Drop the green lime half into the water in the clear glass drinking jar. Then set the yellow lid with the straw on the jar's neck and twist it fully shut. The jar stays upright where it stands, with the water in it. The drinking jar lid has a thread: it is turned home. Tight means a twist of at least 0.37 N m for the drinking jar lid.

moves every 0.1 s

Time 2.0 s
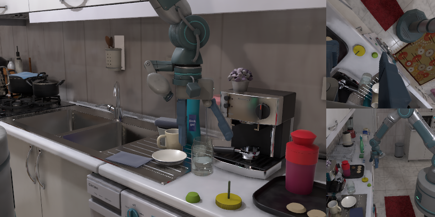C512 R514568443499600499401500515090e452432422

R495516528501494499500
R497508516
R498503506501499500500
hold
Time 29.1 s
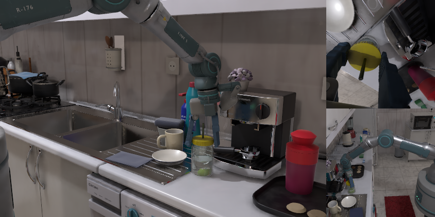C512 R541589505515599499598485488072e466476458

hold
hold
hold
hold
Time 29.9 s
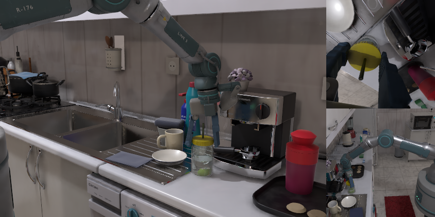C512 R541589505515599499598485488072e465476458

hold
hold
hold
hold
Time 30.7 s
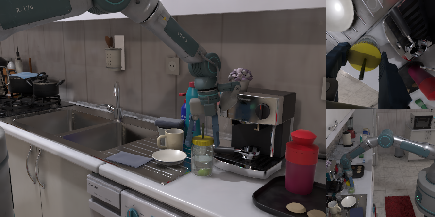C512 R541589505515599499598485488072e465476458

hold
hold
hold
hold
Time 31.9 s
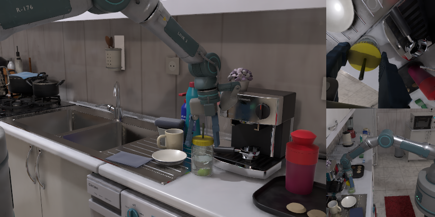C512 R541589505515599499598485488072e465476458

hold
hold
hold
hold
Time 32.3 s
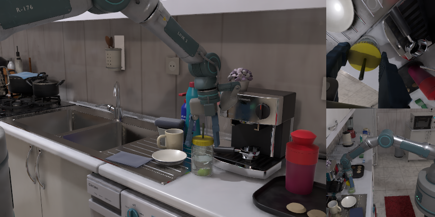C512 R541589505515599499598485488072e465476458

hold
hold
hold
hold
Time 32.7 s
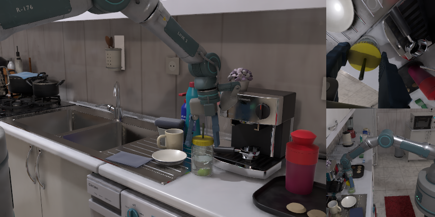C512 R541589505515599499598485488072e465476458

hold
hold
R498516497
hold
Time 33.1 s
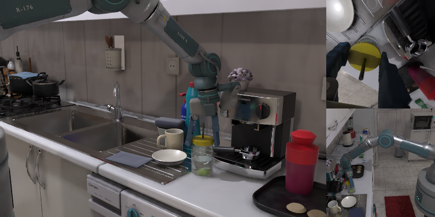C512 R541589505515599499598485488072e465476458

hold
hold
hold
hold
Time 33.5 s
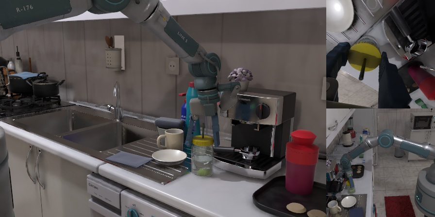C512 R541589505515599499598485488072e465476458

hold
hold
hold
hold
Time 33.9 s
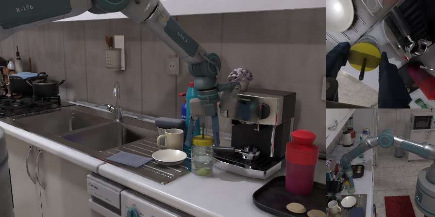C512 R541589505515599499598485488072e465476458

hold
hold
hold
hold
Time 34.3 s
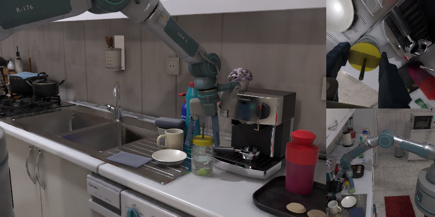C512 R541589505515599499598485488072e465476458

hold
hold
hold
hold
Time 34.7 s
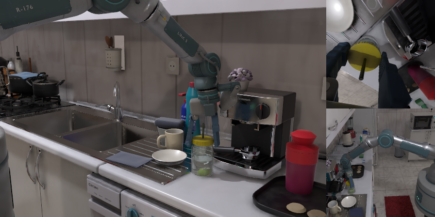C512 R541589505515599499598485487072e465476458

hold
hold
hold
hold
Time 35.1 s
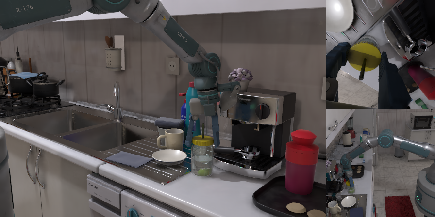C512 R541589505515599499598485487072e465476458

hold
hold
hold
hold
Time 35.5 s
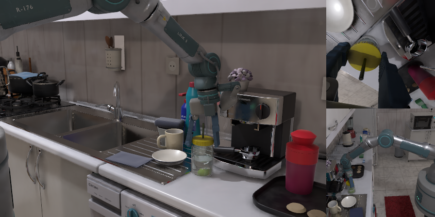C512 R541589505515599499598485487072e465476458

hold
hold
R498512497499500498500
R498508498499500499500
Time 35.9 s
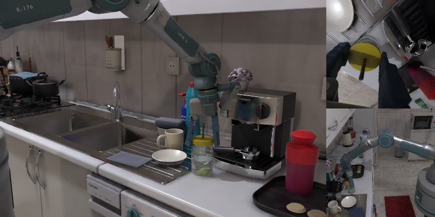C512 R541589505515599499598485487072e465476458

R498505499500499500500
R498502499500499500510
R498501499
hold
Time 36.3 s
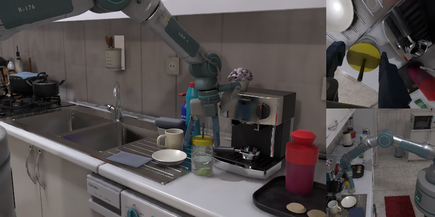C512 R541590505515599499598485488082e465475458

hold
R497497499
R498491499
R499485500
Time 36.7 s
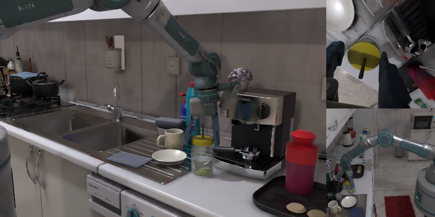C512 R541588505515599499598485488082e465474458

R500482500
R499483500500500501500
R496486500500500502500
R493491500500500503500
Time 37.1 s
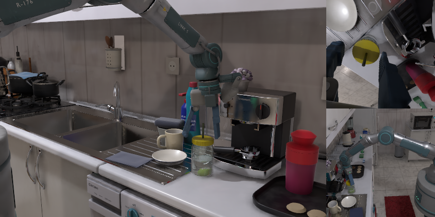C512 R540582505513599499598487488082e464471457

R490497500500501504500
R489499500500501504500
R492500500
R496499500
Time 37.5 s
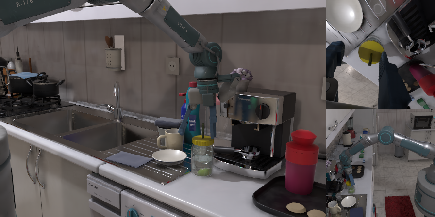C512 R538582505509600499599491487082e464470457

hold
R498499499500500500460
hold
hold
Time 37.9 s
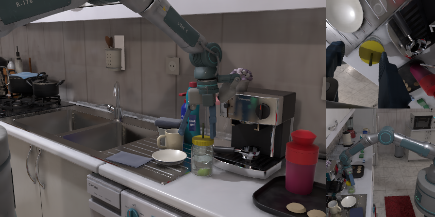C512 R537582505509600499599491487076e464470457

hold
hold
hold
R499500500
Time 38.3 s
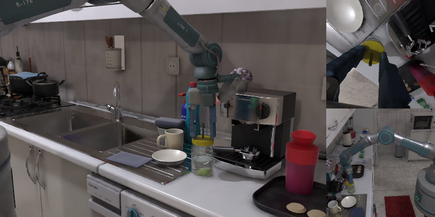C512 R537582505509600499599491487042e464470457

R499501500
R498504500
R498506499
R498509499500500499500
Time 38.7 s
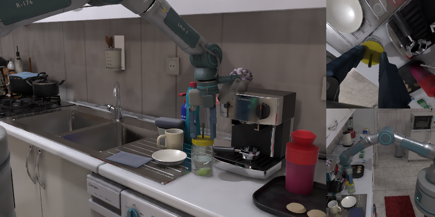C512 R538583505509600499599491487042e464471457

R497514498
R497518498499501498500
R497522497499503498500
R497526496499505498500
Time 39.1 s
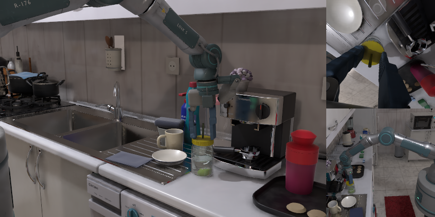C512 R537583505509600500599491486042e465472457

R497530495498507497500
R496531495498510497500
R496532494498512497500
R496532494498513497500
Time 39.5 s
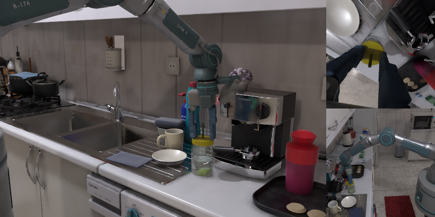C512 R537583504509600499596491474042e465473457

R496531494497513497500
R496531494497511497500
R496531495497509497500
R497531496497507497500
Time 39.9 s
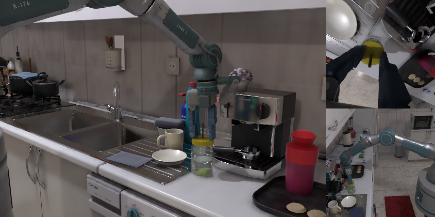C512 R537583503508600497593491463042e465473457

hold
hold
hold
hold
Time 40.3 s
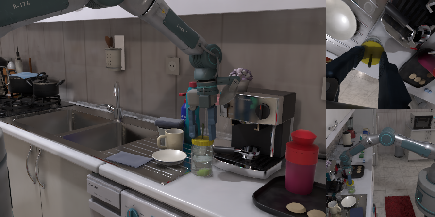C512 R537583503508600497592491463042e465474457

hold
hold
hold
hold
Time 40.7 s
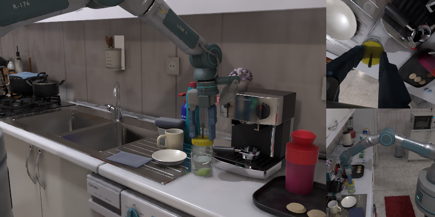C512 R537583503508600497592491462042e465474457

hold
hold
hold
hold
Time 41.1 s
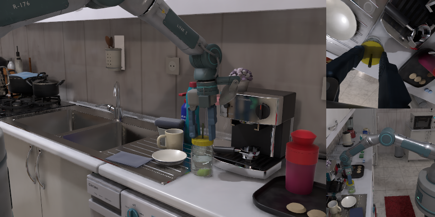C512 R537583503508600497592491462042e465474457

hold
hold
hold
hold
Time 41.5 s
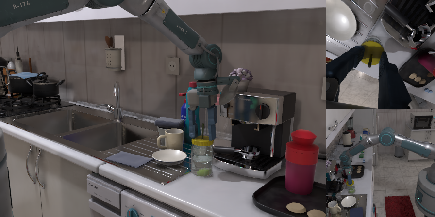C512 R537583503508600497592491462042e465474457

hold
hold
hold
hold
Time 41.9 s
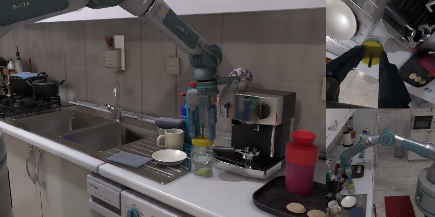C512 R537583503508600497592491462042e465474457

hold
hold
hold
hold
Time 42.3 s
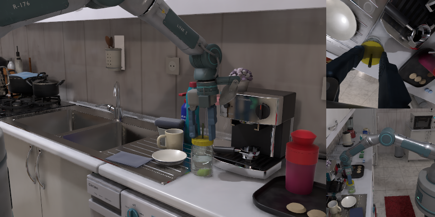C512 R537583503508600497592491462042e465474457

hold
hold
hold
R497530497
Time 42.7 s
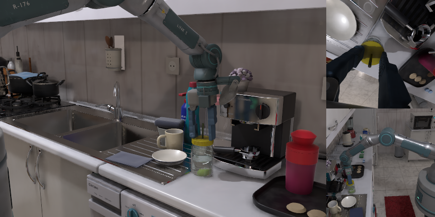C512 R537583503508600497592491462042e465474457

R498525497498501497500
R498519498498501498500
R498512498499500499500
R498506499
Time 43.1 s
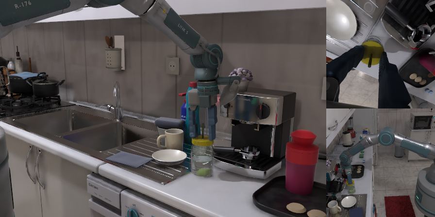C512 R537583503507600497592492462042e465473457

R498500499
R498493499500499499500
R498483499
R498472498500500499540
